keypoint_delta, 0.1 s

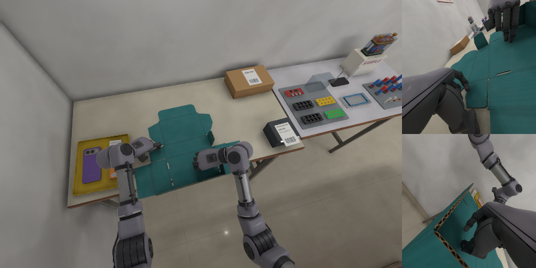R 35 793 280, -33 90 29, -91 -21 -37, 9, tips 15 30 124, 22 64 126, 5 44 74, -11 40 66, -27 38 59. L -188 811 333, 12 99 12, -67 17 -72, 25, tips 16 -19 108, 23 -74 110, 5 -43 74, -11 -40 66, -27 -37 60. Base. Camera 1634, 5 88 48, 100 -5 0

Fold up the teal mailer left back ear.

R504513501523506506477495487t502475503i500500500m500500500r500500500l500499500 L513503502499500500499500500t500500500i500500500m500500500r500500500l500500501
